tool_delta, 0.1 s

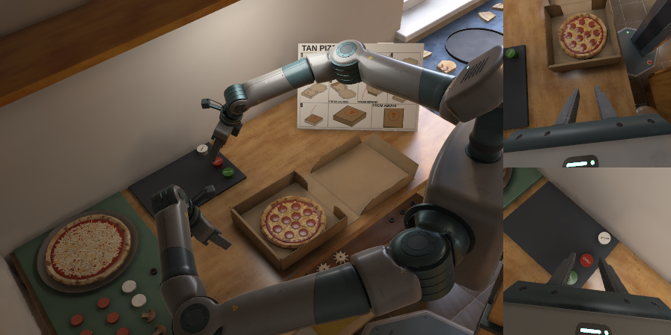R -223 1197 1272, -38 92 14, 33 0 94, 58. L -185 1159 878, 35 91 25, 58 0 -81, 38. Base. Camera 1279, -6 71 70, 100 9 0

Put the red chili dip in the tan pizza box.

R497500509 B500500500
